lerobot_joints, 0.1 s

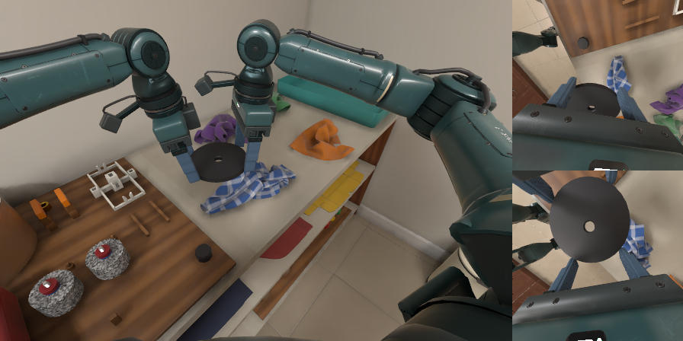R joints 85 48 -73 100 93 -96 -27, 476 -202 1086, 3 15 -99, 98 -19 0, 75. L joints 100 -1 -94 63 106 -84 -36, 496 -92 1087, -3 -15 -99, 99 -16 -1, 75. Torso joints 459. Base. Camera 104 -38 1394, 67 -34 -66, -46 -89 0
{"right_j1.pos": 85.3, "right_j2.pos": 48.0, "right_j3.pos": -73.1, "right_j4.pos": 99.8, "right_j5.pos": 92.9, "right_j6.pos": -95.9, "right_j7.pos": -27.3, "right_grip.pos": 69, "left_j1.pos": 99.7, "left_j2.pos": -1.4, "left_j3.pos": -94.0, "left_j4.pos": 63.0, "left_j5.pos": 106.3, "left_j6.pos": -83.5, "left_j7.pos": -35.5, "left_grip.pos": 68, "t1.pos": 458.9, "forward.pos": 0.0, "left.pos": 0.0, "turn_left.pos": 0.0}

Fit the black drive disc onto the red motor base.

{"right_j1.pos": 84.6, "right_j2.pos": 48.0, "right_j3.pos": -73.2, "right_j4.pos": 100.0, "right_j5.pos": 93.1, "right_j6.pos": -94.5, "right_j7.pos": -27.4, "right_grip.pos": 66, "left_j1.pos": 99.0, "left_j2.pos": -1.5, "left_j3.pos": -93.9, "left_j4.pos": 63.8, "left_j5.pos": 106.0, "left_j6.pos": -82.2, "left_j7.pos": -35.3, "left_grip.pos": 65, "t1.pos": 486.1, "forward.pos": 0.0, "left.pos": 0.0, "turn_left.pos": 0.0}
